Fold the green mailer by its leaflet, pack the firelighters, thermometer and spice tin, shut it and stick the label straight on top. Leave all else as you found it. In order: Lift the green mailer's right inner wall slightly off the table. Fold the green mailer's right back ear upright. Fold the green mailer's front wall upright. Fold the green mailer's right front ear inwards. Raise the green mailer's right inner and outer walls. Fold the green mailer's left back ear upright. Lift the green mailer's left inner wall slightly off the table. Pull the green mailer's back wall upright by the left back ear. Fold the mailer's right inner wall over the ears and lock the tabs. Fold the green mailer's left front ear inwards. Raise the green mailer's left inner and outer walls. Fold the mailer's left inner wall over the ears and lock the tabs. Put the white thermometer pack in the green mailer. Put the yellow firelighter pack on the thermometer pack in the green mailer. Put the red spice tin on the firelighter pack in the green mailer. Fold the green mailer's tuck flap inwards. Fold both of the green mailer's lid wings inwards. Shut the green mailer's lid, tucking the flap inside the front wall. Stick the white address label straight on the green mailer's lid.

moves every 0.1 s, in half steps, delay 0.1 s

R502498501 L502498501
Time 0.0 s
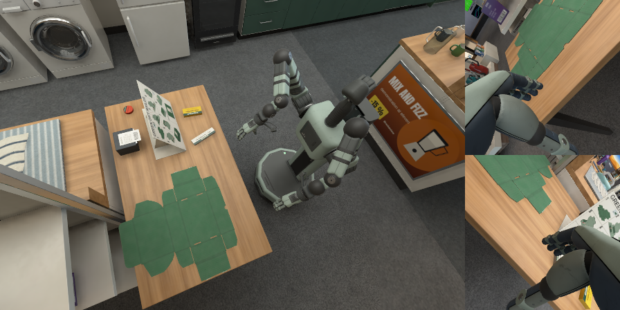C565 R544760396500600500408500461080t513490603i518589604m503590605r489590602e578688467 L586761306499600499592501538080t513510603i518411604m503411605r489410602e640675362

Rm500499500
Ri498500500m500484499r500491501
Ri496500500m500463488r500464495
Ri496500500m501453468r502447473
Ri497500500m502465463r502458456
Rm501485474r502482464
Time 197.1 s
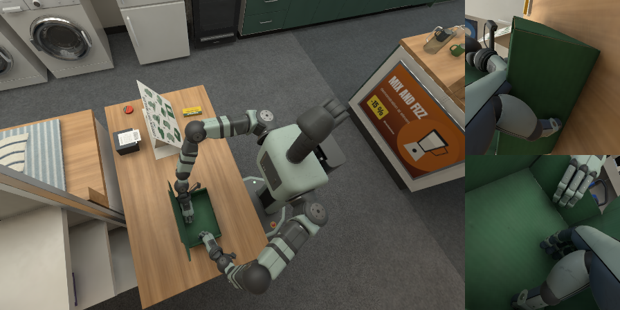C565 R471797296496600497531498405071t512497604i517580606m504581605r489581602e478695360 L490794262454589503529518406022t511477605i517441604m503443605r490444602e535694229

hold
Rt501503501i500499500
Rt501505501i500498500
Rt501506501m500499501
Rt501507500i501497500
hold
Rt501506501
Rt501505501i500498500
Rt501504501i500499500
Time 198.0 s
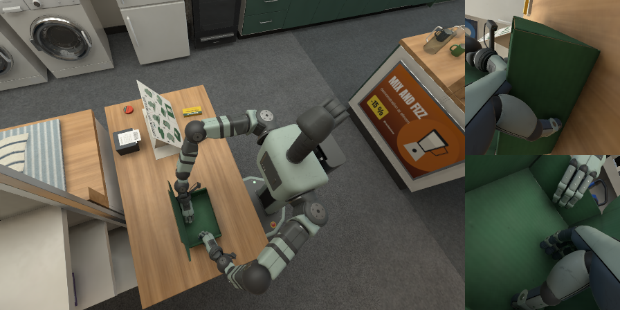C565 R471797296496600496531498405071t512497604i517580605m504580605r489581602e478695360 L490794262454589503529518406022t511477605i517441604m503443605r490444602e535694229

Rm500500501
Rt501503501
hold
Ri501500501
hold
Rt501502500
R500532504t501503500 L505536487t502486497
R502524505503500499500t501505501i500498500 L507530488504504506500t502496500i500494502m500494501r500493501
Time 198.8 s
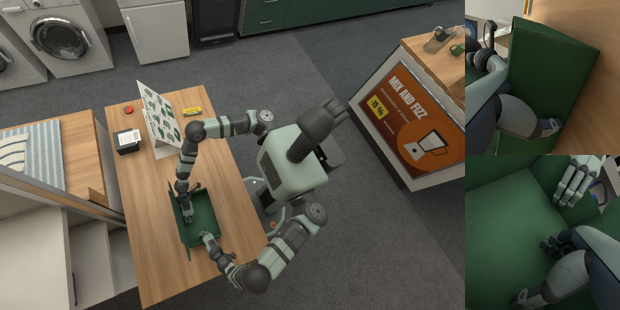C565 R471797296496600496531498405071t512497604i517580606m504580605r489581602e478695360 L490794262454589503529518406022t511477605i517441604m503443605r490444602e535694229

R502516505500500500500 L506524490503502503500t501514501i500484502m500483501r500486502
Rt501504501i500499500 L508522490t501524500i500480500m500482501r500481501
Lt501525499m500483500r500486500
R502516505 Lt501515498r500488499
L507520488t500506499m500495499
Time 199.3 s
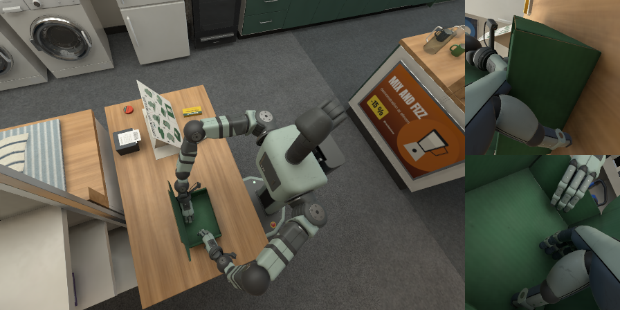C565 R471797296496600496531498405070t512498605i517579606m504581605r489581602e478694361 L490794263454589503529518406066t512500605i517421605m503422606r490425603e535693229

Rt501504501i500499500 L507518488
R503514503 L507516488
R502504505t501505501 L507508488
R502486505t501506500i500498500m500498500 L509496488
R501456503t501505500i500498500 L507468492
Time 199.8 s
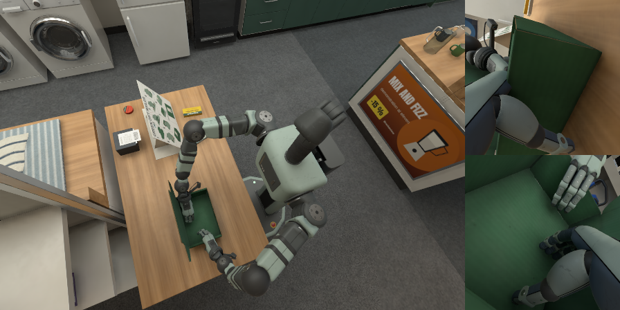C565 R471797297496600497531498405065t512502605i517579606m504581606r489581602e478693361 L490794262454589503529518406071t512503604i517420605m503419605r490419602e535693229

R506426502t500495499i500503500m500501500 L508438497
R516406515 L515414500
R522404532 L526410500502496501500
R520428562500496500500 L544432498506482490500
R519456587501492498500 L562460495513466477500
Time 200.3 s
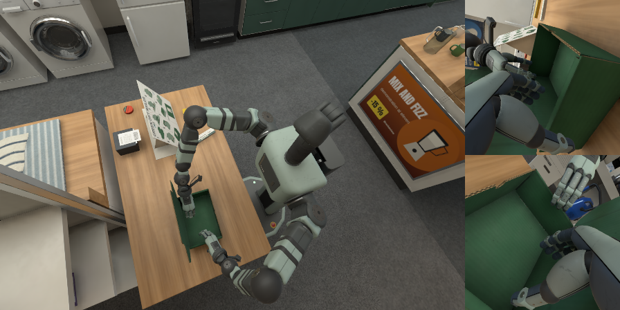C565 R474775304495600497532498405070t512498605i517581606m504581606r489581602e481673370 L496775260455589503534520408071t512503605i517420605m503419605r490419602e543674228

R516476605501490498500e509470579 L577480492518456471500
R511488612501490498500 L581490491519454469500
R511492618503488499500 L584494490518452466500
R513490619503488499500 L580494489517454468500
R513490617501488498500 L566494492514462475500
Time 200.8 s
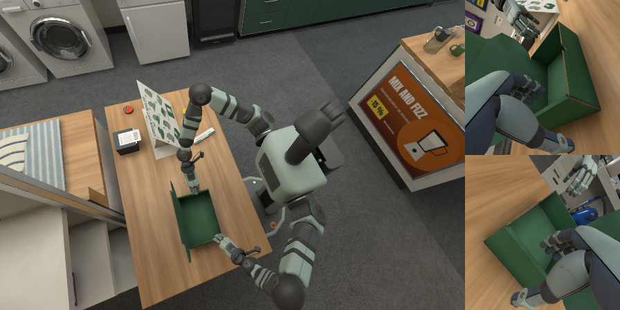C565 R476771330496600497540499408070t512498604i517581606m504581606r489581602e484666387 L515772258478597505570520431071t512503605i517420605m503419605r490419602e552667224

R512490615501488498500 L547496495511474483500
R511492618503490499500 L525500497506486490500
R511498618503490497500
R512508617503488497500 L502500501
R512514617503488499500e518504542
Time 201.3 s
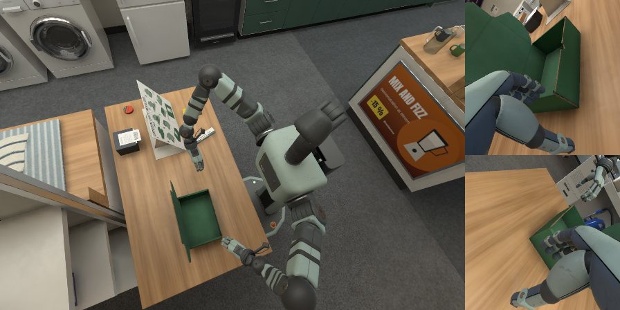C565 R479769364498600498550499413070t512498604i517581606m504581606r489581602e493661406 L524771257487599509582515445071t512503605i517420605m503419605r490419602e558664223

R512518615503488499500
R514520616503490499500
R512520615503490499500
R512518615503488499500
R512520615503488499500
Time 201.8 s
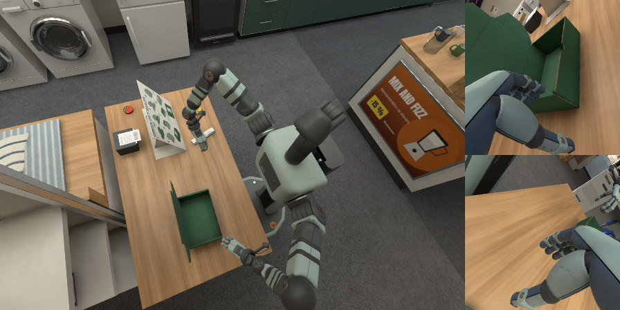C565 R481774394499600499558499419070t512498604i517581606m504581606r489581602e496663414 L524771257487599509582515445071t512503605i517420605m503419605r490419602e558664223

R512518610503490499500
R510514588503492499500
R509510564502494501500
R507504531
R503500508
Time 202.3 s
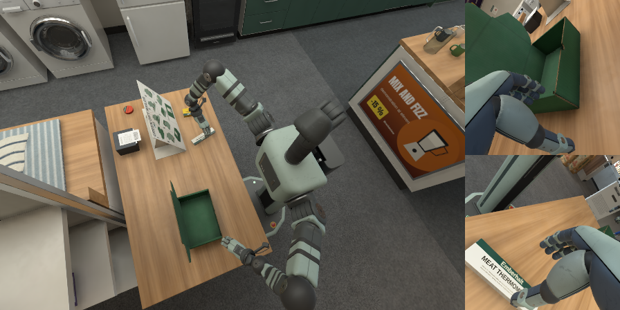C565 R483778415500600499563500423070t512498604i517581606m504581606r489581602e495668418 L524771257487599509582515445071t512503605i517420605m503419605r490419602e558664223

hold
hold
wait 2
R503500499
R503500497 L504498500
hold
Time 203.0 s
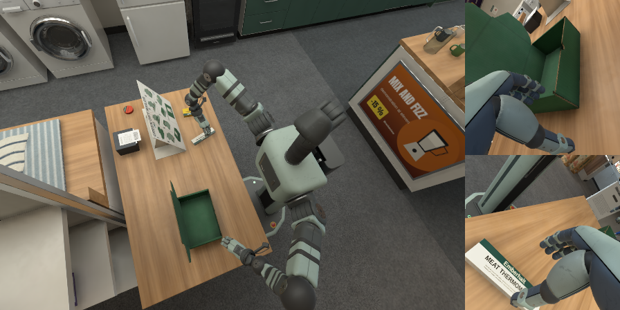C565 R483778414499600500563500423070t512498604i517581606m504581606r489581602e495668418 L524771257487599509582515445071t512503605i517420605m503419605r490419602e558664223

R503500499
hold
Rt500499500
R500514500
R500536500501500498500
R500558500
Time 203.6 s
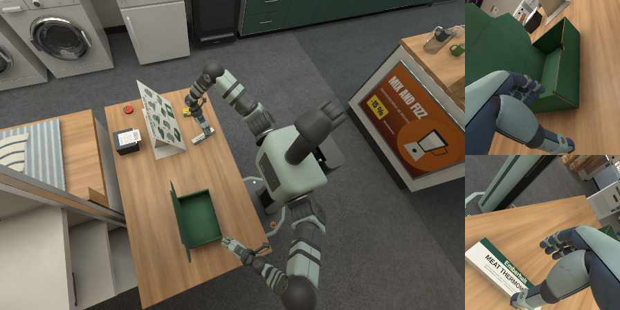C565 R483780414500600500563500423071t512497604i517581606m504581606r489581602e495669418 L524771257487599509582515445071t512503605i517420605m503419605r490419602e558664223

R500572500 L502500501
R500568500
R502552501
R504530500
R504512500
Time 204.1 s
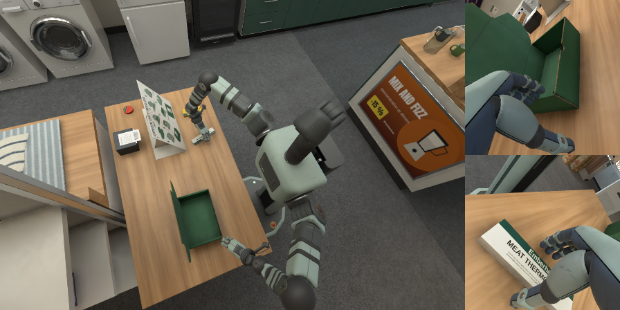C565 R482796414501600500563499423071t512497604i517581606m504581606r489581602e490683420 L524771257487599509582515445071t512503605i517420605m503419605r490419602e558664223

hold
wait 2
Ri500501500
Rt500504500i500498500m500497500r500496500
Rt500505500i500496500m500496500r500495500
Rt500505500m500496500r500495500
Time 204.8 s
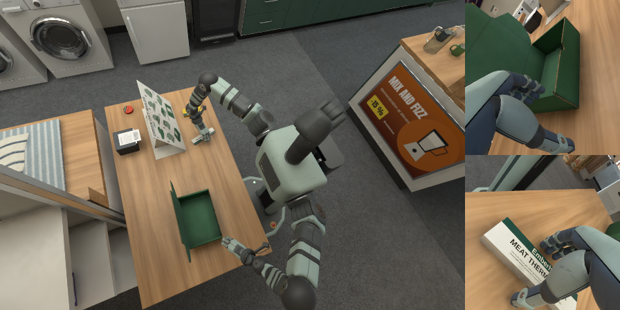C565 R482797414500600500563500422068t513499605i517580606m504580606r489579602e490685420 L524771257487599509582515445071t512503605i517420605m503419605r490419602e558664223

Rt500505500i500497500m500496500r500495500
Rt500505500i500497500m500496500r500495500
Rt500505500i500497500m500495500r500495500
Rt500504500i500497500m500495500r500495500
Rt500504500i500497500m499495500r500495500
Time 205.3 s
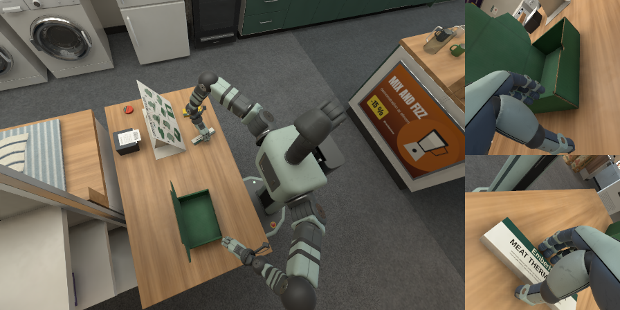C565 R482797414500600500563500423055t513507605i517575606m504573606r490571602e490685420 L524771257487599509582515445071t512503605i517420605m503419605r490419602e558664223

Rt500504500i501497500m499495500r500495500
Rt500504500i501497500m500495500r500495500
Rt500504500i500497500m500494500r500495500
Rt500504500i500496500m500494500r500495500
Rt500504500i500496500m500494500r500495500
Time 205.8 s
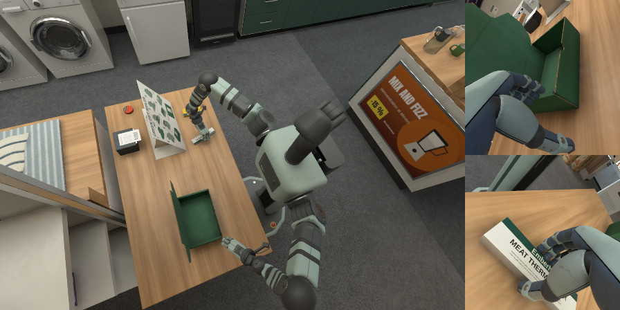C565 R482797414500600500563500423042t513512605i518570606m503564606r490563602e490685420 L524771257487599509582515445071t512503605i517420605m503419605r490419602e558664223

Rt500499500i500496500m500494500r500498500
Ri500495500m500499500r500501500
Ri500495500m500500499r500501500
Ri500494500
Ri500494500
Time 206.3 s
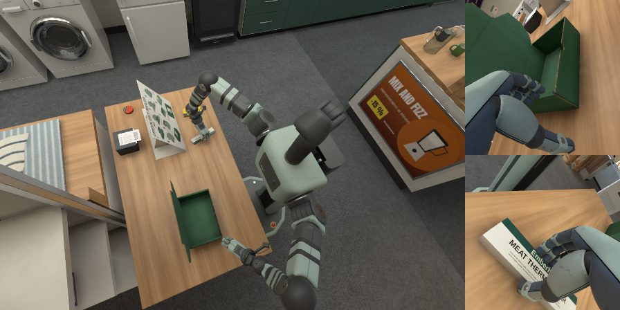C565 R482797414500600500563500423039t513511605i518563606m503562606r489562602e490685420 L524771257487599509582515445071t512503605i517420605m503419605r490419602e558664223

Ri500494500
Rt500506499i500497499m500499499r500499500
Rt501512499i500496499m500497500r500498500
Rt501518497i500493498m500496499
Rt501516498r500497499
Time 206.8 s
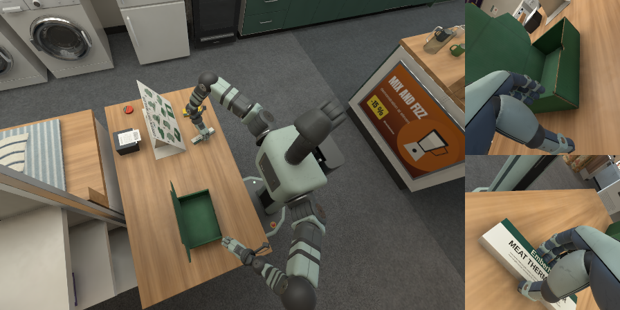C565 R482797414500600500563500423035t513513604i518561606m503561605r489561602e490685420 L524771257487599509582515445071t512503605i517420605m503419605r490419602e558664223

Ri499490498m500494499
hold
hold
hold
R501466498500498500500e508472501
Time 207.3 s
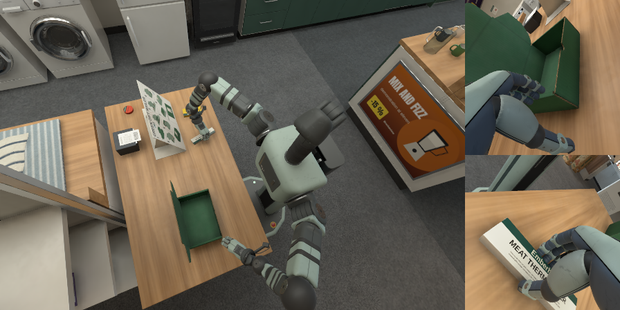C565 R483797414500600500563500422035t513513605i517560606m503560605r489560602e490685420 L524771257487599509582515445071t512503605i517420605m503419605r490419602e558664223

R501436492500500500500
R502428468499508502500
R504440441500516500500
R503458413500524500500
R501472395500530500500
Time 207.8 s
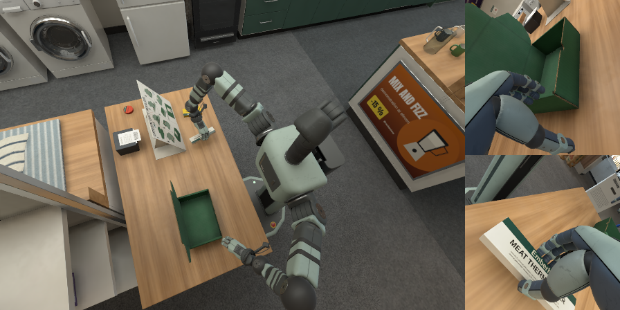C565 R482782403500600500555500417035t513513605i517560606m503560605r489560602e494670418 L524771257487599509582515445071t512503605i517420605m503419605r490419602e558664223

R501478389500532500500
R501478389500532500500
R503478389499532502500e507490499
R504478387499534502500t500516497r500499500
R504478387497534501500
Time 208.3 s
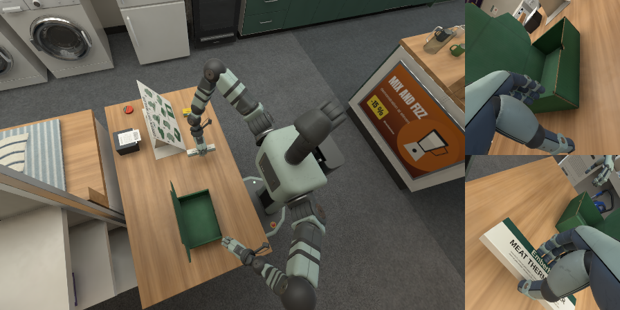C565 R483777374500600501529501404035t513513605i517560606m503560605r489560602e496666417 L524771257487599509582515445071t512503605i517420605m503419605r490419602e558664223

R501478389498532499500
R501478389500532500500
R501478389499532502500
R501478389499532502500
R501478390497532501500
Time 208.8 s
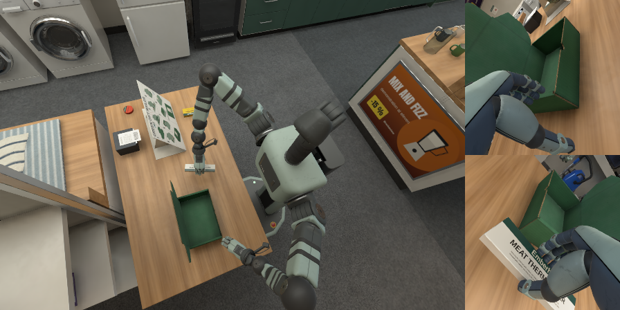C565 R484772345500600501500501400035t513513604i517560606m503560605r489560602e491664406 L524771257487599509582515445071t512503605i517420605m503419605r490419602e558664223

R501476389497534501500
R501478389499534502500
R503484396500540500500
R502490404498548499500
R501498416497556501500
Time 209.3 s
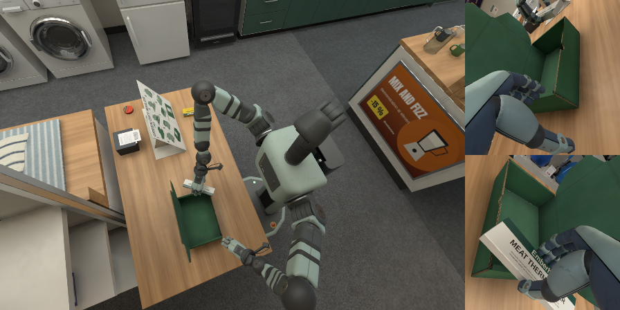C565 R484768317500600501465501406035t513513604i517560606m503560605r489560602e487660378 L524771257487599509582515445071t512503605i517420605m503419605r490419602e558664223

R503504423497562501500e521496366
R502506425497566501500
R502504425497566501500
R502506425497566501500
R502506430498564499500e537542403
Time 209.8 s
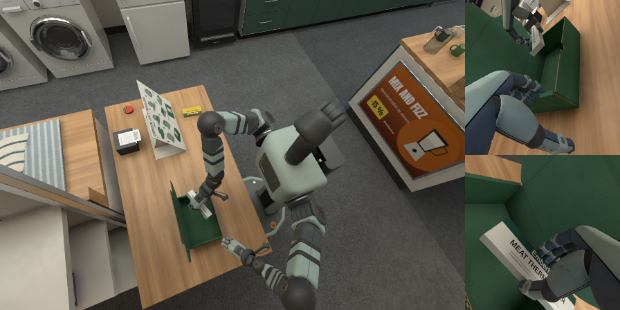C565 R485770298500600501424500435035t513513604i517560606m503560605r489560602e495659349 L524771257487599509582516445071t512503605i517420605m503419605r490419602e558664223

R501506444498556499500t499516497i500491498m501495498e513552436
R499504465500540500500e500548461
R498502484499522502500e500528478
hold
hold
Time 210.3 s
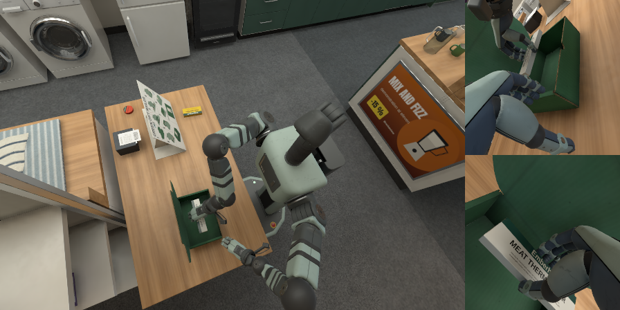C565 R485771287500600500406500467035t512513604i518560606m503560605r489561602e500669333 L524771257487599509582515445071t512503605i517420605m503419605r490419602e558664223

hold
hold
R501498503
R500498504
R500498506
hold
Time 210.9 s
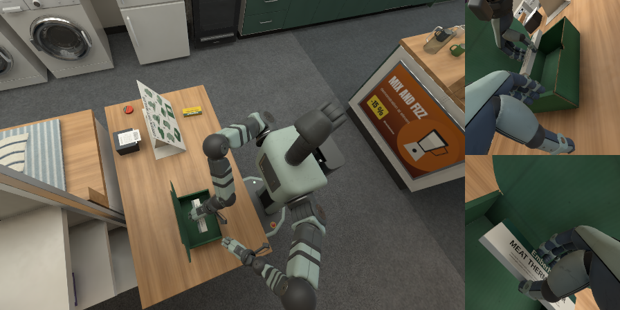C565 R485771287500600500406500466035t512513604i518560606m503560605r489561602e500669333 L524771257487599509582516445071t512503605i517420605m503419605r490419602e558664223

hold
hold
R497524501e480534501
R491552501500502500500e468564498
R488578502e465588497
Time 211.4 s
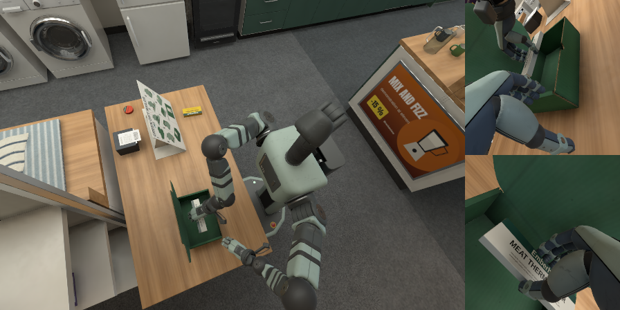C565 R484776287500600500406500467035t512513604i518560606m503560605r489561602e497675333 L524771257487599509582516445071t512503605i517420605m503419605r490419602e558664223

R490584503e474588494
R497574503500500500500t501516498m500494498r500499500e482576497
R501552503e487560499
R503526503e490538503
R503506503500500500500
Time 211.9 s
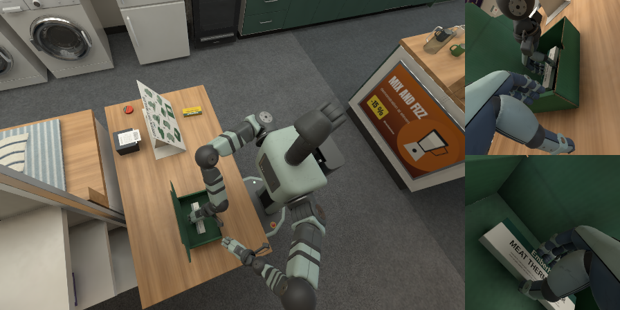C565 R482792287500600500405500467035t512513605i518560606m503560605r489561602e492691333 L524771257487599509582516445071t512503605i517420605m503419605r490419602e558664223

R501498503
hold
hold
R502502501
R501508503
R501510503
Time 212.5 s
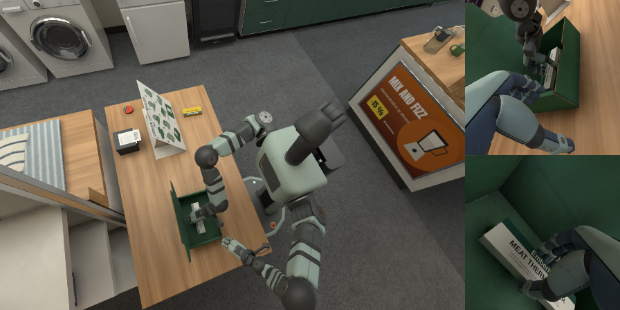C565 R482793287500600500405500467035t512513605i518560606m503560605r489561602e492693333 L524771257487599509582516445071t512503605i517420605m503419605r490419602e558664223

R501510503
R501510503
R501510503
R501510503
R501510503
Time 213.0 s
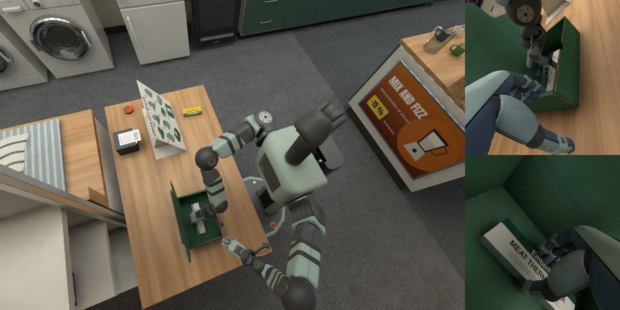C565 R482796287500600500405500467035t512513605i518560606m503560605r489561602e492695332 L524771257487599509582516445071t512503605i517420605m503419605r490419602e558664223

R501498503
hold
hold
hold
hold
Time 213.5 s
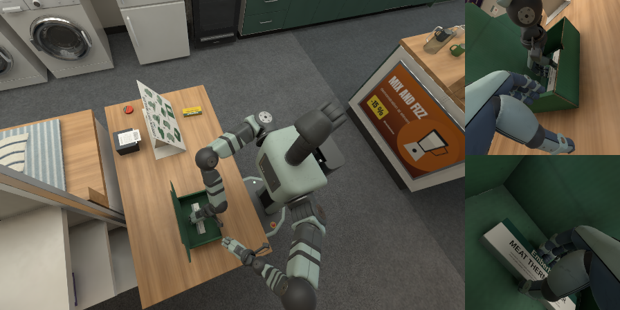C565 R482797287500600500405500467035t512513605i518560606m503560605r489561602e492695332 L524771257487599509582516445071t512503605i517420605m503419605r490419602e558664223

hold
Rt502515497i500492498
Rt501507499i500496499m500497499
Rt499500500i499500500m500501500r500501500
Rt499500500i500501500
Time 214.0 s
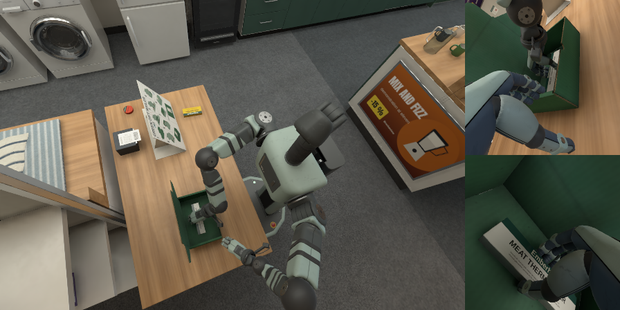C565 R482797287500600500405500467036t513512605i518560605m503560605r489561602e492695332 L524771257487599509582516445071t512503605i517420605m503419605r490419602e558664223

Rt499500500i500501500m500501500
Rt500499500i500501500m500501500r500502500
Ri500501500m500502500r500502500
Rt500495500i500505500m500506500r500506500
Rt500494500i500510500m500509500r500509500
Rt500493500i500511500m500510500r500510500
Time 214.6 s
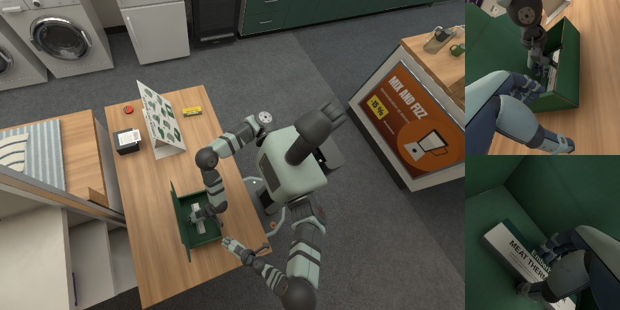C565 R482797287500600500405500467048t512507605i517567606m503567605r489568602e492695332 L524771257487599509582516445071t512503605i517420605m503419605r490419602e558664223

Rt500497500
hold
Rt500501500
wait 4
R501496503
R501492503
R503472503
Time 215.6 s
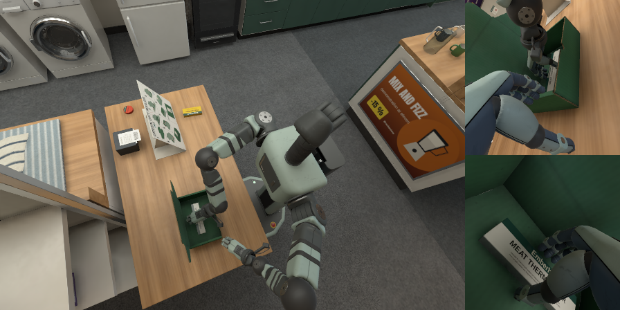C565 R482796287500600500406500467057t512504605i518574606m503574605r489574602e492695332 L524771257487599509582516445071t512503605i517420605m503419605r490419602e558664223

R505442504
R507414505
R512396507
R510408530
R497436561500496500500
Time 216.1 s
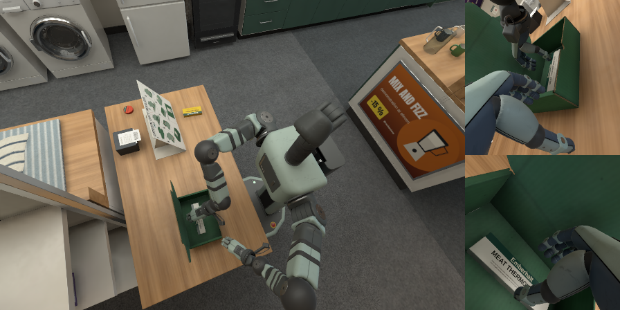C565 R484777288500600500406500467057t512504605i517574606m503574605r489574602e492678337 L524771257487599509582516445071t512503605i517420605m503419605r490419602e558664223

R483464590500494500500e465462583
R474480608500492500500e459474602
R471490616500490500500e462482616
R471490616500490500500e470484628
R473490616501492498500e477494644
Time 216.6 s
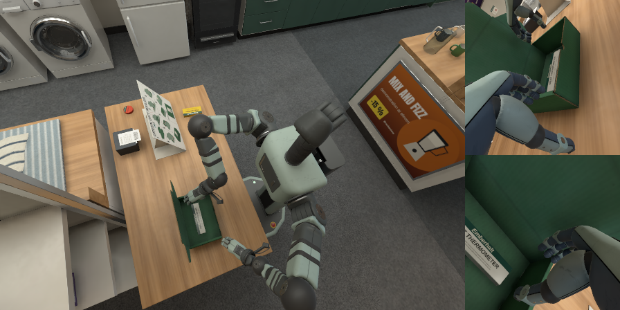C565 R479770310500600500408500462057t512504605i517574606m503574605r489574602e485671357 L524771257487599509582515445071t512503605i517420605m503419605r490419602e558664223

R475490617501492498500e491502662
R473492616502492501500e507514675
R473492616500492500500
R473492616501492498500
R475492617501490498500
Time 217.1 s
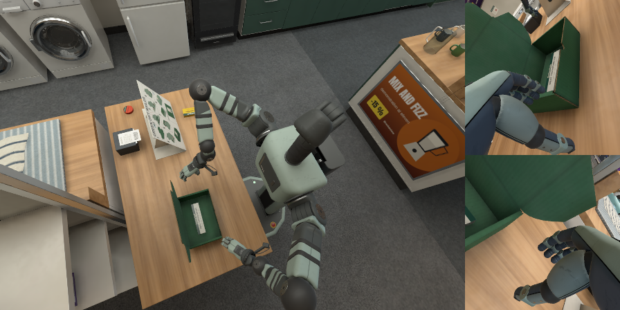C565 R471767339500600500411500455057t512504605i517574606m503574605r489574602e484673401 L524771257487599509582516445071t512503605i517420605m503419605r490419602e558664223

R487498609500488500500
R500508597500486500500
R511516586502486501500
R517520576501484498500
R523522567501484498500e612642549
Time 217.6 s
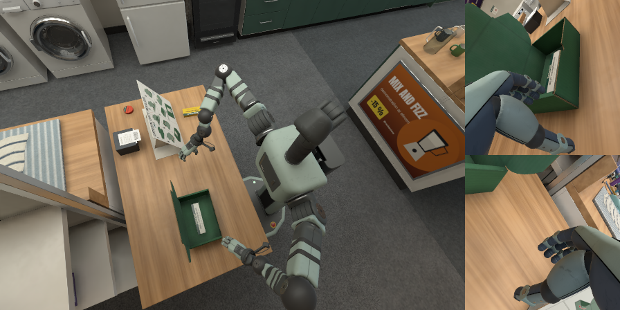C565 R467768369499600500417500445057t512504605i517574606m503574605r489574602e516702445 L524771257487599509582516445071t512503605i517420605m503419605r490419602e558664223

R525522566500484500500e604612525
R522522565500486500500
R517518559500488500500
R512508535502492501500
R506502513
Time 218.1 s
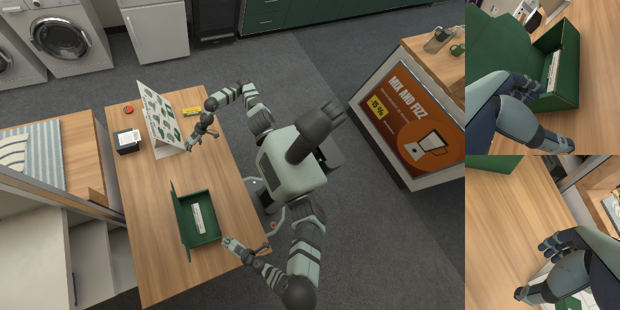C565 R471773384500600499424499435057t512504605i517574606m503574605r489574602e536721449 L524771257487599509582515445071t512503605i517420605m503419605r490419602e558664223

R502500501
hold
hold
hold
R503498499
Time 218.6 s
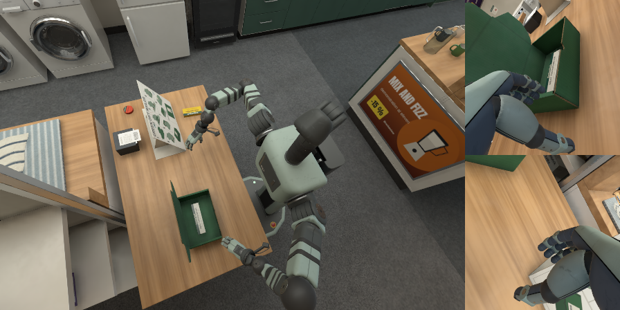C565 R472774385500600500425500434057t512504605i517574606m503574605r489574602e538721449 L524771257487599509582515445071t512503605i517420605m503419605r490419602e558664223

R503498497
R503498497
hold
hold
hold
B499498501
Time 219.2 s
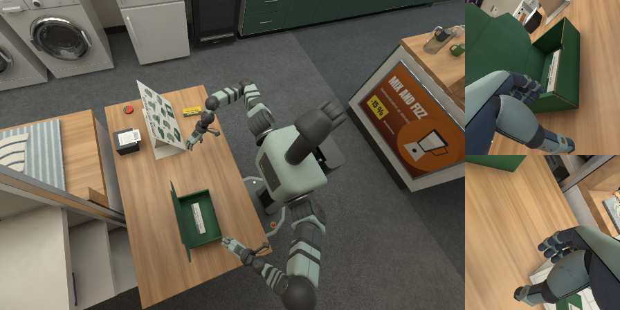C565 R472774385500600500425500434057t512504605i517574606m503574605r489574602e538721449 L524771257487599509582515445071t512503605i517420605m503419605r490419602e558664223

B497495504
B493492507
B490488509
B488484512
B486480515
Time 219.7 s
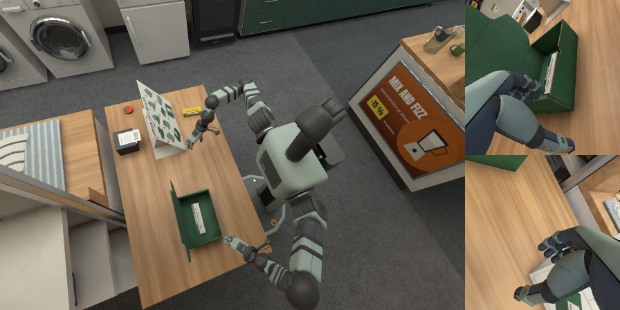C565 R473774387500600500426500432057t512504605i517574606m503574605r489574602e537721452 L527771260487599509583516447071t512503605i517420605m503419605r490419602e561664226

R501500503 B483477518
B480473520
B477470523
B475466525
B473463528
